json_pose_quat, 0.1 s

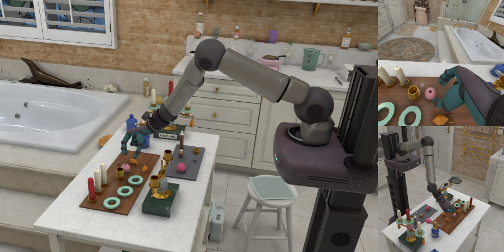R 695 -128 907, 18 41 -89, 91 -41 0, 39, tips 15 20 124, 23 74 125, 6 74 125, -10 40 66, -22 39 60. Base. Camera 311 981 1602, 12 -89 -44, -99 -15 4
{"arm": {"position": [0.695, -0.128, 0.907], "rotation": [0.127, -0.819, -0.526, -0.194], "gripper": 0.039, "thumb": [0.015, 0.020, 0.124], "index": [0.023, 0.074, 0.125], "middle": [0.006, 0.074, 0.125], "ring": [-0.010, 0.040, 0.066], "little": [-0.022, 0.039, 0.060]}, "base": [0.000, 0.000, 0.000]}

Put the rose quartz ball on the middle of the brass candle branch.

{"arm": {"position": [0.697, -0.130, 0.906], "rotation": [0.125, -0.820, -0.524, -0.194], "gripper": 0.038, "thumb": [0.015, 0.019, 0.124], "little": [-0.021, 0.039, 0.060]}}
